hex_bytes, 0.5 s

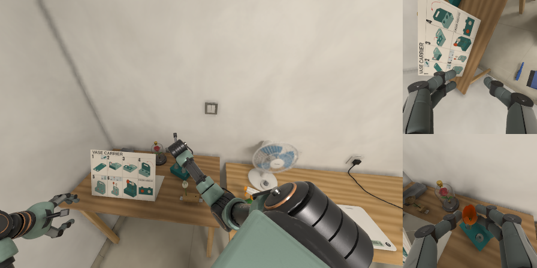R -159 553 636, -23 61 76, 96 0 29, 23, tips 0 -22 145, 12 18 146, -12 18 147. L -471 509 234, -8 82 57, 19 58 -79, 50, tips 0 34 145, 12 -33 146, -12 -33 146. Base. Head -43 35. Camera 829, 0 58 82, 100 0 0

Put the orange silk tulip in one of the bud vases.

82974B9DA67F828919D738008008008008008008008008007FA8047FD8008008009B9800800800800800800800800800800800800800800
